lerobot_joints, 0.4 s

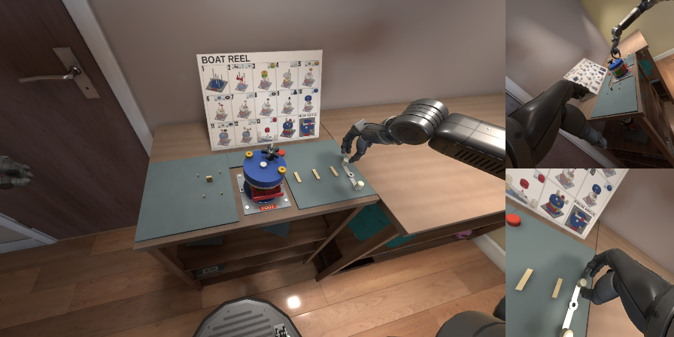R joints 132 83 -125 112 67 -59 48, 489 -428 60, 0 1 -100, 98 -20 -1, 28, tips 15 25 124, 24 68 125, 6 68 125, -10 40 67, -21 39 60. L joints 90 100 -73 108 153 -62 -68, 388 344 187, 21 -45 -87, -37 78 -50, 96, tips 15 12 123, 21 -106 124, 4 -106 125, -13 -107 122, -28 -104 102. Torso joints 183. Base. Head -13 40. Camera 155 -19 462, 63 -17 -75, -22 -97 4
{"right_j1.pos": 132.4, "right_j2.pos": 83.4, "right_j3.pos": -125.2, "right_j4.pos": 112.4, "right_j5.pos": 66.6, "right_j6.pos": -59.1, "right_j7.pos": 47.5, "right_grip.pos": 29, "right_thumb_x.pos": 14.9, "right_thumb_y.pos": 25.3, "right_thumb_z.pos": 124.5, "right_index_x.pos": 23.8, "right_index_y.pos": 68.5, "right_index_z.pos": 125.5, "right_middle_x.pos": 6.1, "right_middle_y.pos": 68.3, "right_middle_z.pos": 125.3, "right_ring_x.pos": -9.6, "right_ring_y.pos": 40.1, "right_ring_z.pos": 66.6, "right_little_x.pos": -21.5, "right_little_y.pos": 38.8, "right_little_z.pos": 60.0, "left_j1.pos": 89.6, "left_j2.pos": 99.6, "left_j3.pos": -72.5, "left_j4.pos": 108.4, "left_j5.pos": 153.4, "left_j6.pos": -62.0, "left_j7.pos": -68.2, "left_grip.pos": 100, "left_thumb_x.pos": 15.1, "left_thumb_y.pos": 12.0, "left_thumb_z.pos": 123.1, "left_index_x.pos": 21.1, "left_index_y.pos": -105.7, "left_index_z.pos": 124.2, "left_middle_x.pos": 4.0, "left_middle_y.pos": -106.2, "left_middle_z.pos": 125.3, "left_ring_x.pos": -12.5, "left_ring_y.pos": -106.9, "left_ring_z.pos": 121.6, "left_little_x.pos": -28.1, "left_little_y.pos": -104.4, "left_little_z.pos": 102.2, "t1.pos": 182.9, "forward.pos": 0.0, "left.pos": 0.0, "turn_left.pos": 0.0, "pan.pos": -13.0, "tilt.pos": 40.0}

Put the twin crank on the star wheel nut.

{"right_j1.pos": 128.3, "right_j2.pos": 83.1, "right_j3.pos": -126.6, "right_j4.pos": 112.3, "right_j5.pos": 61.8, "right_j6.pos": -54.8, "right_j7.pos": 50.7, "right_grip.pos": 29, "right_thumb_x.pos": 14.9, "right_thumb_y.pos": 25.5, "right_thumb_z.pos": 124.5, "right_index_x.pos": 23.7, "right_index_y.pos": 68.7, "right_index_z.pos": 125.1, "right_middle_x.pos": 6.1, "right_middle_y.pos": 67.8, "right_middle_z.pos": 125.5, "right_ring_x.pos": -9.7, "right_ring_y.pos": 39.5, "right_ring_z.pos": 66.0, "right_little_x.pos": -21.3, "right_little_y.pos": 38.8, "right_little_z.pos": 60.1, "left_j1.pos": 89.6, "left_j2.pos": 99.6, "left_j3.pos": -72.5, "left_j4.pos": 108.4, "left_j5.pos": 153.5, "left_j6.pos": -62.0, "left_j7.pos": -68.2, "left_grip.pos": 100, "left_thumb_x.pos": 15.1, "left_thumb_y.pos": 12.0, "left_thumb_z.pos": 123.1, "left_index_x.pos": 21.1, "left_index_y.pos": -105.7, "left_index_z.pos": 124.2, "left_middle_x.pos": 4.0, "left_middle_y.pos": -106.2, "left_middle_z.pos": 125.3, "left_ring_x.pos": -12.5, "left_ring_y.pos": -106.9, "left_ring_z.pos": 121.6, "left_little_x.pos": -28.1, "left_little_y.pos": -104.4, "left_little_z.pos": 102.2, "t1.pos": 182.9, "forward.pos": 0.0, "left.pos": 0.0, "turn_left.pos": 0.0, "pan.pos": -13.2, "tilt.pos": 39.9}
